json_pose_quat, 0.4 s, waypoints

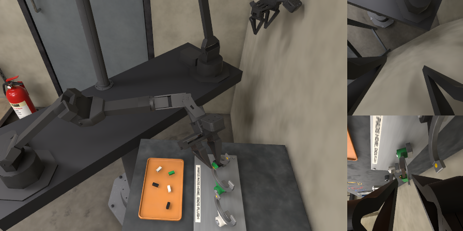R 528 -22 127, 73 -11 -67, 13 99 -2, 26. L 300 471 304, -1 3 -100, -4 100 3, 66. Camera 790 -395 757, -55 46 -70, 66 75 -1
{"right": {"position": [0.528, -0.022, 0.127], "rotation": [0.403, 0.054, 0.913, -0.036], "gripper": 0.026}, "left": {"position": [0.300, 0.471, 0.304], "rotation": [0.006, 0.022, -1.000, -0.013], "gripper": 0.066}}

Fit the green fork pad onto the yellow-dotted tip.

{"right": {"position": [0.493, -0.027, 0.181], "rotation": [0.405, 0.052, 0.912, -0.033]}}
